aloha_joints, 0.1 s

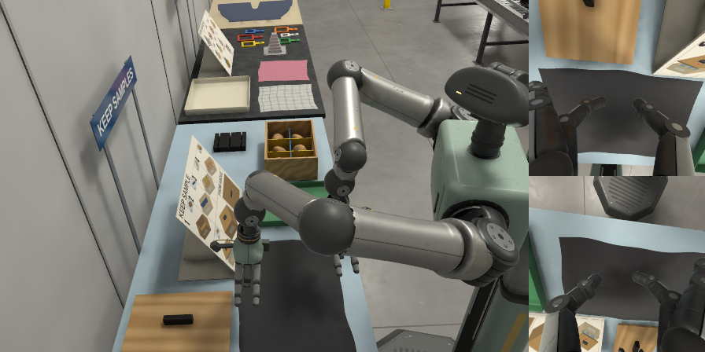R joints 115 5 -101 116 -71 18 86, 375 43 136, 1 -1 -100, -44 90 -1, 45, tips 0 -32 145, 23 103 129, 0 31 146, -23 101 130. L joints 119 26 -126 95 -64 18 -98, 595 178 124, 11 2 -99, 26 -97 1, 39, tips 0 33 145, 23 -99 132, 0 -23 145, -23 -99 132. Torso joints 685. Base. Camera 314 917 1052, 22 -77 -60, -97 -24 -5
[2.080, 0.451, -2.197, 1.653, -1.117, 0.314, -1.719, 0.31, 0.000, 0.033, 0.145, 0.023, -0.099, 0.132, 0.000, -0.023, 0.145, -0.023, -0.099, 0.132, 2.009, 0.082, -1.768, 2.025, -1.242, 0.312, 1.502, 0.36, 0.000, -0.032, 0.145, 0.023, 0.103, 0.129, 0.000, 0.031, 0.146, -0.023, 0.101, 0.130, 0.685, 0.000, 0.000, 0.000]

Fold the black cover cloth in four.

[2.077, 0.449, -2.198, 1.651, -1.115, 0.313, -1.723, 0.37, 0.000, 0.033, 0.145, 0.023, -0.103, 0.129, 0.000, -0.030, 0.147, -0.023, -0.103, 0.129, 2.003, -0.048, -1.758, 1.961, -1.210, 0.310, 1.703, 0.36, 0.000, -0.033, 0.145, 0.023, 0.103, 0.129, 0.000, 0.030, 0.147, -0.023, 0.103, 0.129, 0.686, 0.000, 0.000, 0.000]
